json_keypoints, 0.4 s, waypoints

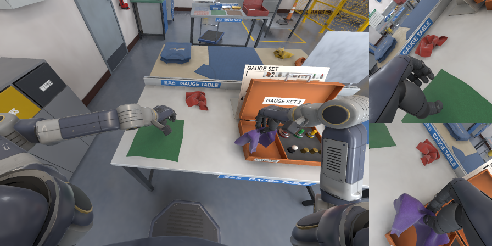R 427 -264 188, 0 0 -100, 87 49 0, 1, tips 12 36 124, 17 51 125, 5 52 126, -13 47 122, -27 49 109. L 459 110 132, 13 -6 -99, -89 42 -15, 45, tips 15 -17 125, 21 -77 126, 4 -77 126, -13 -77 121, -28 -79 109. Base. Head 5 52. Camera 108 6 605, 61 5 -79, 9 -100 0
{"right": {"points": [426.5, -263.9, 307.5, 417.9, -269.3, 187.5, 436.0, -259.2, 187.5], "thumb": [11.9, 35.7, 124.0], "index": [16.9, 51.2, 125.3], "middle": [4.7, 51.7, 126.2], "ring": [-12.6, 47.3, 122.4], "little": [-27.1, 48.9, 108.8]}, "left": {"points": [442.9, 116.6, 250.8, 429.9, 123.6, 127.3, 488.3, 96.0, 136.9], "thumb": [14.8, -16.8, 124.8], "index": [21.2, -77.1, 125.7], "middle": [4.0, -76.9, 125.6], "ring": [-12.9, -77.3, 121.4], "little": [-27.8, -79.4, 109.2]}, "base": [0.0, 0.0, 0.000], "head": [0.088, 0.908]}

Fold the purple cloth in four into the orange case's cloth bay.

{"right": {"points": [411.5, -309.3, 305.4, 401.5, -312.9, 185.4, 420.3, -306.3, 185.3], "thumb": [18.4, 65.7, 111.0], "index": [20.0, 35.1, 118.4], "middle": [4.2, 42.3, 121.3], "ring": [-12.4, 47.4, 122.0], "little": [-27.0, 49.5, 109.6]}, "left": {"points": [442.8, 116.7, 251.0, 429.7, 123.7, 127.5, 488.3, 96.1, 137.0], "thumb": [14.9, -16.5, 124.8], "middle": [4.1, -77.0, 125.6], "little": [-27.7, -79.6, 109.2]}, "base": [0.0, 0.1, 0.000]}
